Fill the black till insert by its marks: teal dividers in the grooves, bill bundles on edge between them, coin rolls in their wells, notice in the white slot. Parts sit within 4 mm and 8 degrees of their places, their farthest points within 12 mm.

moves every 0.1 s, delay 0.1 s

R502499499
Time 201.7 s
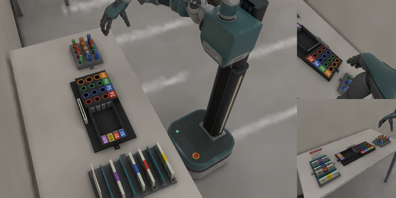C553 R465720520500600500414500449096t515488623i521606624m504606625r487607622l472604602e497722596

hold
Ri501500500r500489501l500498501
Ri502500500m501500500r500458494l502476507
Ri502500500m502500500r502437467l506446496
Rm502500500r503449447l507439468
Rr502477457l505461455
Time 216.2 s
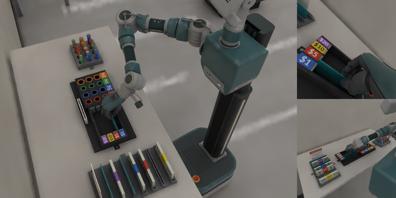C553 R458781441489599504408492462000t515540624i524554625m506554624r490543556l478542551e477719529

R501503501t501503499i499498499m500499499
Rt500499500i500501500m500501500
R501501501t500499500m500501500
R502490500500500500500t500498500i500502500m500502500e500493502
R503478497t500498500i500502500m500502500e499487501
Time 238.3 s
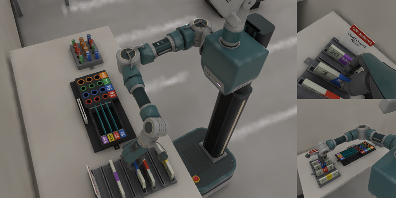C553 R487768377508600504408509462006t514536624i524557626m507558625r490540559l479540554e480714464

R482474546
R481484551
R480491553r500501498l500501499
R480492552
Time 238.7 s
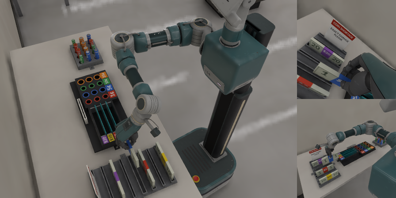C553 R479760397508600503408508462006t514536624i524557626m507558625r490541557l478541552e473710485

R480493552
R480494552r500501499l500501499
R480495553
R480496553
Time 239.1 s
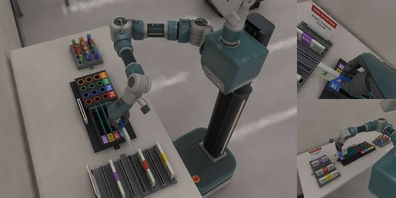C553 R472758417508600503408508462006t514536624i524557626m507558625r490542556l478542551e472709503

R480499552
R481503549
R486510538
R491515525
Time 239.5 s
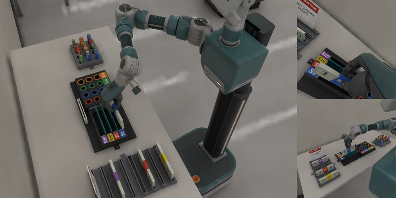C553 R463759438508600503408508462006t514536624i524557626m507558625r490543556l478542551e476710527

R496512511
hold
Rt503514495
hold
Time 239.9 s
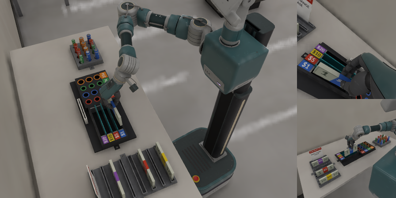C553 R462763443508600503408508462006t514536624i524557626m507558625r490543556l478542551e478711534

hold
hold
R501500499500501501500
R500502498499503502500
R500507498
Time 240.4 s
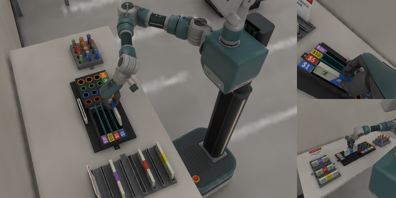C553 R461763442507600503407508463006t515536624i524557626m507558625r490543556l478542551e478712533

R501513499
R502523500
R502530501
R502526500
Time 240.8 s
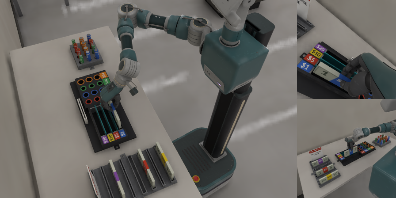C553 R461768442506600503407507465006t515536624i524557626m507558625r490543556l478542551e478714533

R501518500
R502508499
hold
R502500500
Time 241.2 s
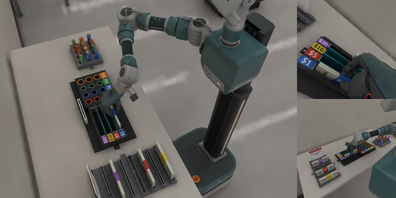C553 R461777442506600502407506465006t515536624i524557625m507558625r490543556l478542551e478718533

hold
R501501500t502510497i499494498m499495498
Rt501503499i500498499m500498499
Rt500499500i500501500m500501500
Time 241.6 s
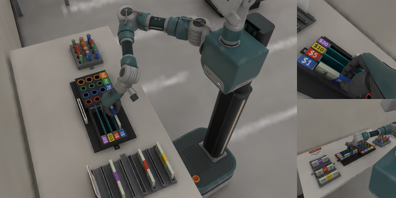C553 R461777442506600502407506465007t515535624i524556625m506558625r490543556l478542551e478718533

R502502500t500499500i500502500m500502500
R502499499t500499500i500503500m500502500
R502488499t500499500i500504501m500503500
R503476496t500495500i500508501m500505500r500499502l500499501
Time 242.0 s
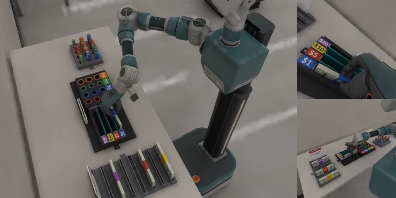C553 R461776442506600502407507465011t514533625i524558625m507560625r490543556l478542551e478718533

R512470482i500506500r500497503l500500503
R522473466t501497500m500503500r500498506l500499504
R528482454500499500500r500499504l501498506e487492450
R530492451r500500503
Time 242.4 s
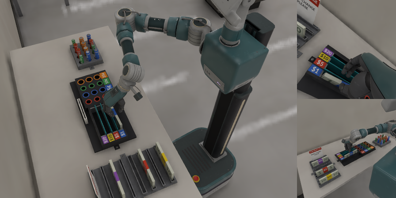C553 R467766433506600502407506464021t515529625i524565625m507564625r490540560l478541554e475714526

R530498450r500500502l500499502
R531501451501500500500r500500502l500500502
R531501451r500500502
R531501451500499500500r500500502
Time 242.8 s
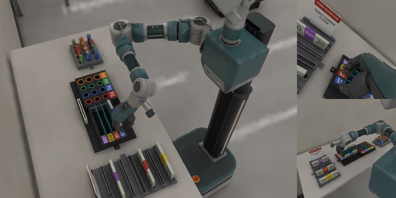C553 R478765412506600503407507464021t515529625i524565625m507565625r490540563l478540558e472714502

R531502451r500500502
R531503450r500500502l501499501
R530506450500499500500
R529509453
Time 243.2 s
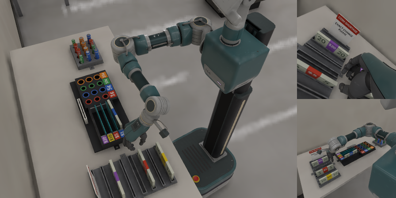C553 R490766391507600503407507463021t515529625i524565625m507565625r490540566l479539560e475715478

R523514465
R515517477500500499500
R507512490
hold
